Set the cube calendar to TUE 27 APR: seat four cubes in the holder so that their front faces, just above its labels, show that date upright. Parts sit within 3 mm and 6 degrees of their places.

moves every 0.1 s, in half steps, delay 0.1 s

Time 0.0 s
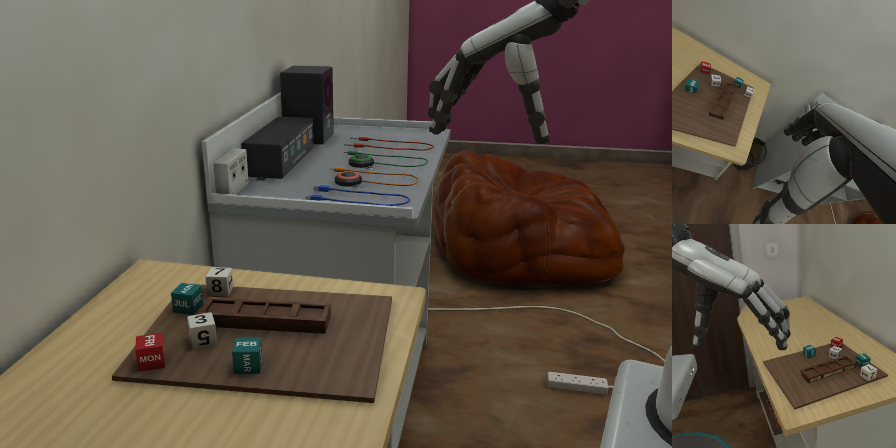C522 R558566509500600500411500545136t521485675i530648677m506649678r482650673l460647646e615500399

hold
Ri499500500m500498500
Ri497500500m500473498r500485502l500497502
Ri494500500m501437479r501441491l502469509
Ri493500499m502423446r502416458l509424494
Rm503445439r503429424l511414454
Rm502477457r501468434l507445436
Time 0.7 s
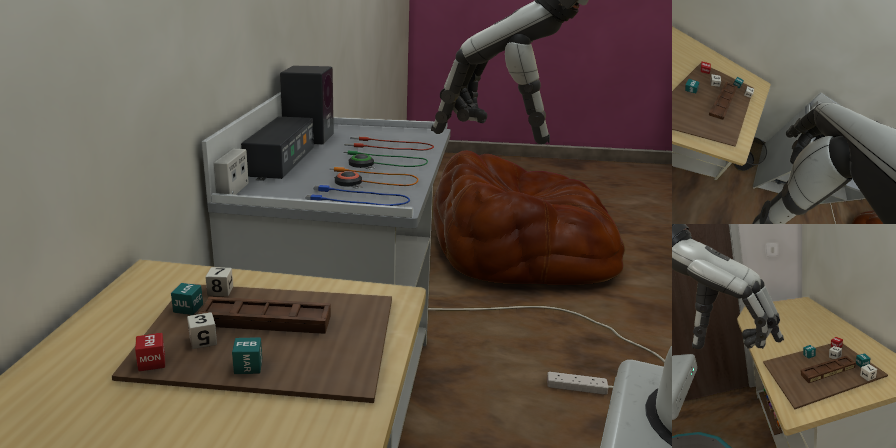C522 R558566509500600500411500546100t521484675i523644678m508567628r484562630l468570638e615500399

Rr501494465l501486451
Rm500498491l499502478
Ri499501500m500500493r501500497l501501492
R494502500497498500500t500506501i499496500l501500495
R484508501497494500500t500511501i500490500
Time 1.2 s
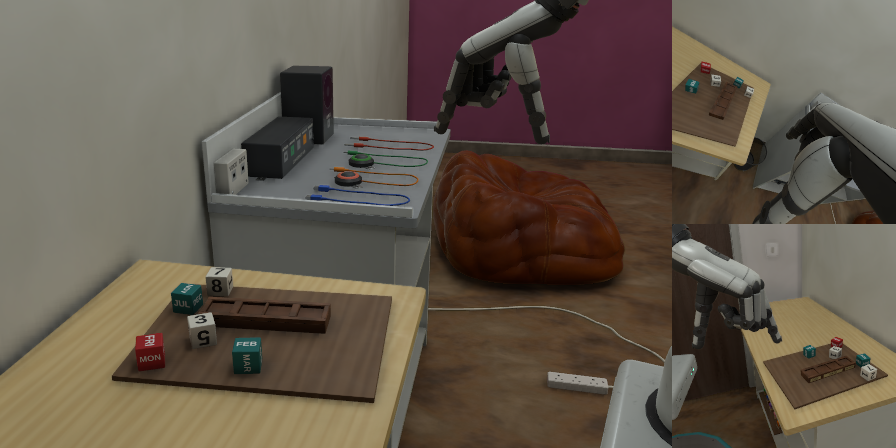C522 R558566509500600500411500545097t521484675i521644678m509562606r486557594l469555586e615500399

R466520504492490500500t500513501i500488500
R447530507486484499500t500513500i500489500
R429542508482478501500t500513500i500488500
R416548506479474500500t500513500i500488500
R411552506479472500500t500513500i500489500
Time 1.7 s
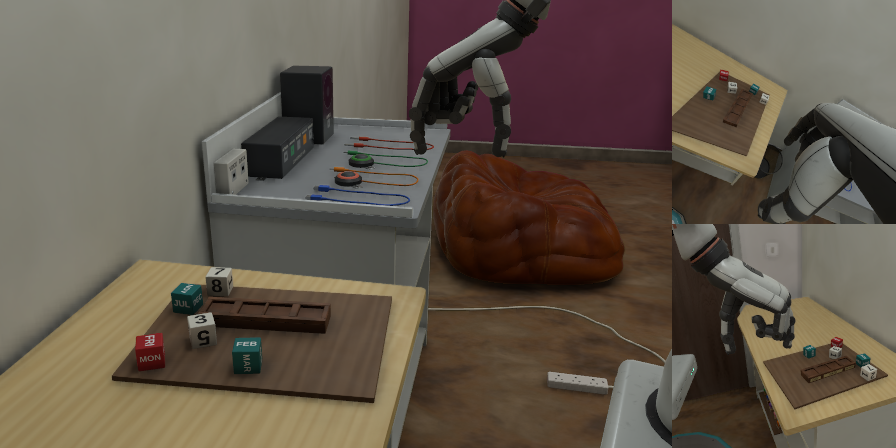C522 R542575510503599486404507528063t522507677i521622678m509562605r486557594l469555585e609499419

R409554507480472502500t500512500i500488500
R406554507479474503500t500511500i500488500
R408552505480474505500t500510500i500495500
R408554505480474505500t500499500
R408554505481476503500t500505500i501492499m500500498r500501499l501500499
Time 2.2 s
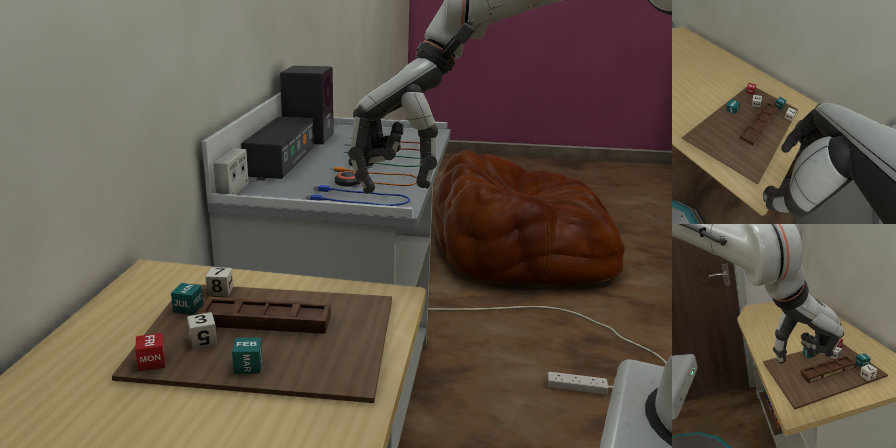C522 R517590511509594468400510501042t522522677i521610678m509562605r486557594l469555585e593508447

R406556504483476505500t500501500i500497500m500499500r500501500l501500500
R411552503484476506500t500505500i500499500m500500501r500500501
R416550503484478506500t500508499i500494499m500500499r500500499l500500499
R419548503487482506500t500502500i500501500m500501500r500500501l500500501
R426544502488484508500l500500501
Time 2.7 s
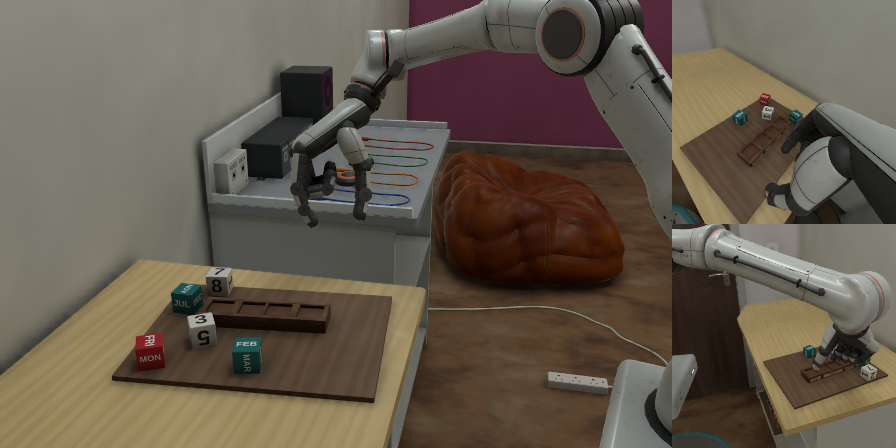C522 R495603512515589457402506479033t522528676i522603677m509562604r486557593l470555584e577525465

R438536500491486508500r500500501l500500501
R456526499494492505500m500500501
R472516499497496506500
R487506498498498504500
hold
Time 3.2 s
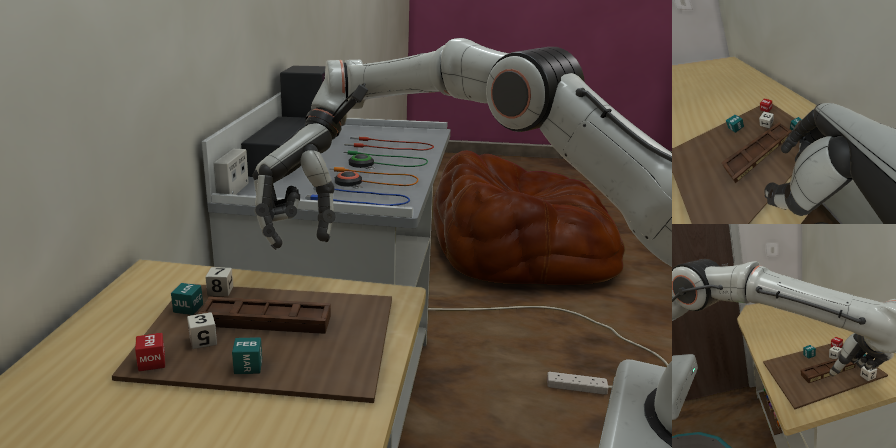C522 R482611511516587453405500469037t522526677i522607678m509562605r486557594l469555585e565545475

hold
R501498499
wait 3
R501496499
hold
hold
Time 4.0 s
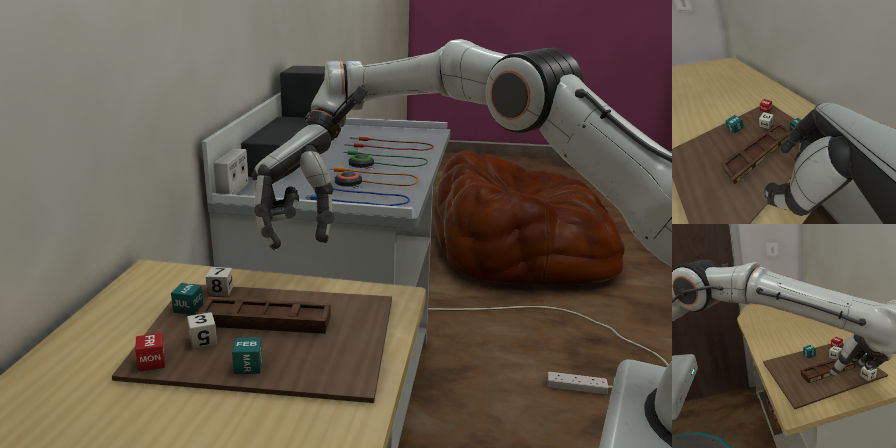C522 R482611511515587453405500469037t522526677i522607678m509562605r486557594l469555585e565545475

hold
R493498490t500504500i500497500
R481500479t500506500i500495500
R465504461
R450506445499500499500t500504500i500496500
R435508432t500506499i500494499m500500499r500500499l501500499
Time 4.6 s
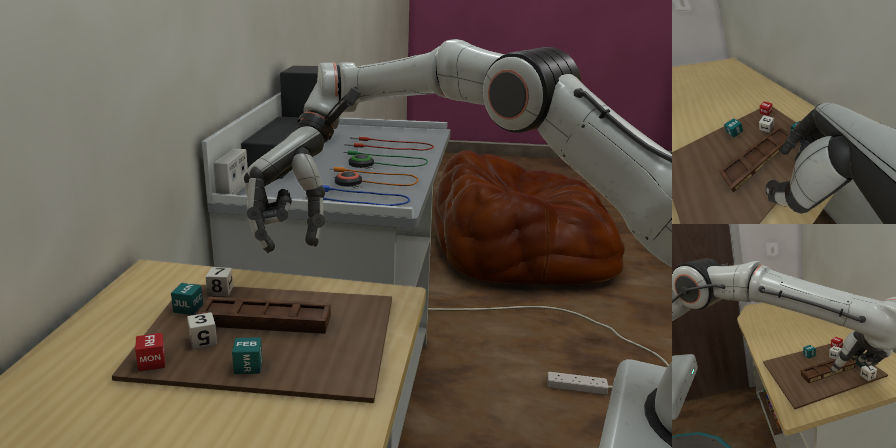C522 R476612506516587452405500469029t522532677i522603678m509562605r486557594l469555585e561544472

R426508424t499501500i499498500m500499500r500500499
R425508420t500505499i500495499m500500499
R425508420t501510498i501489498m500500496r500500496l500500496
R430508426t500498500i499501500m500500501r500500501l500500501
R435508432501502504500m500500502l500500501
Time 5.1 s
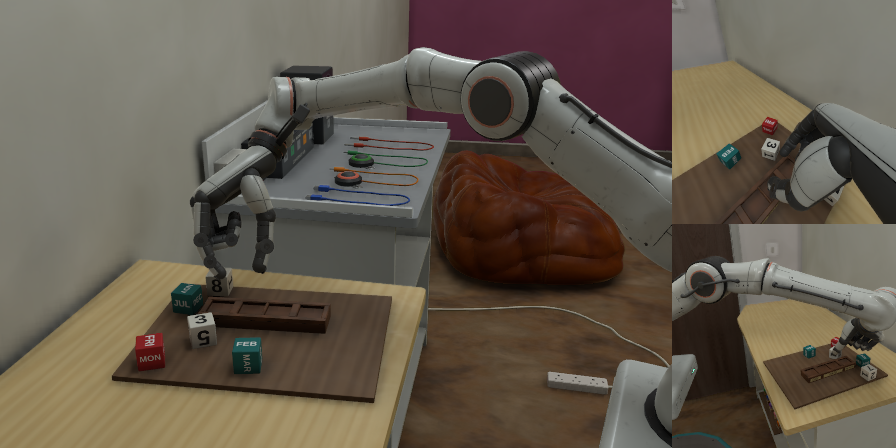C522 R456614485517586452405501469015t522541675i523593677m509562602r486557591l470555582e552545463

R452510447
R468512464t500497501
R485514484
R496512496
R501506499
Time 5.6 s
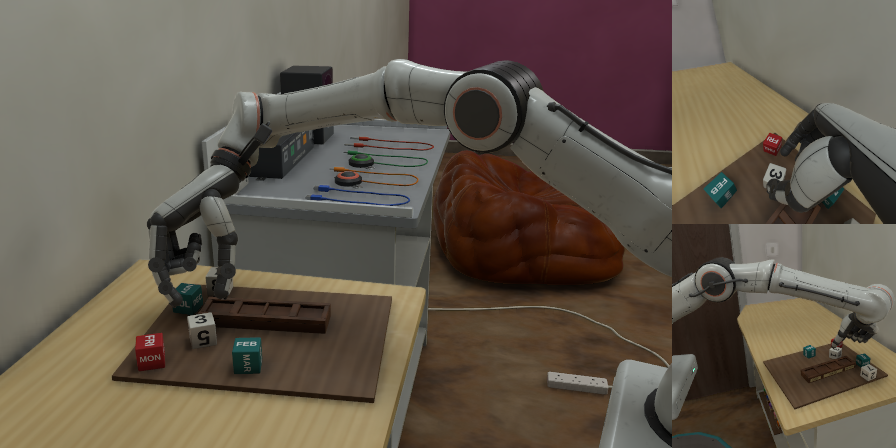C522 R446618475516587452405500469026t521533677i521600678m509562605r486557594l470555584e548547460

R501500499501502501500
hold
hold
R503510500
R500520500
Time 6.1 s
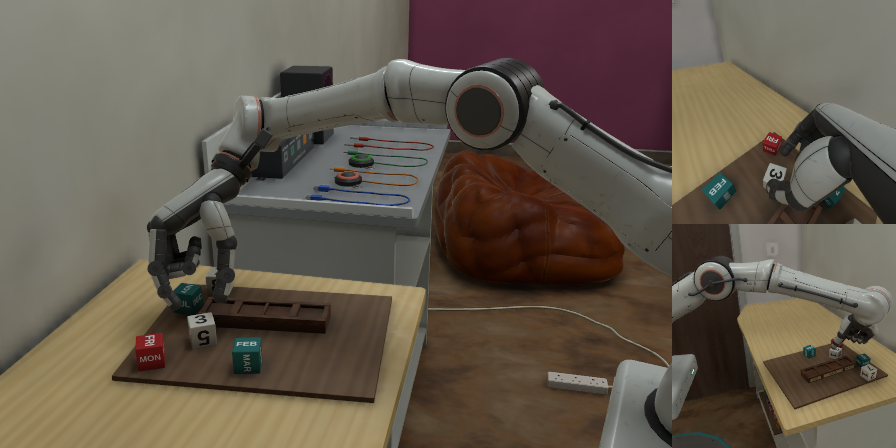C522 R446619475515587453405500470026t521533677i521600678m509562605r486557594l470555584e549546459

R500532500
R501536499
R504532499
R503522500
R503510500
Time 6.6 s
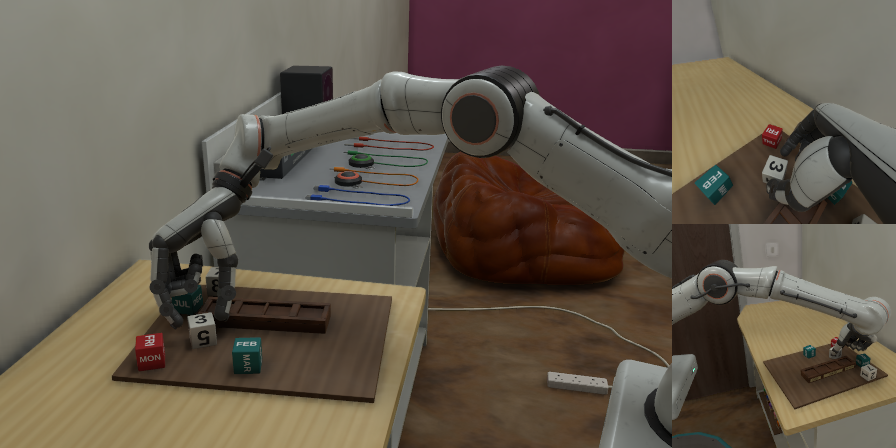C522 R446627475515587453405500470026t521533677i521600678m509562605r486557594l470555584e548549460

R501502499
hold
hold
Rt500506500i500496500
R501500501
Rt500506500i500496500
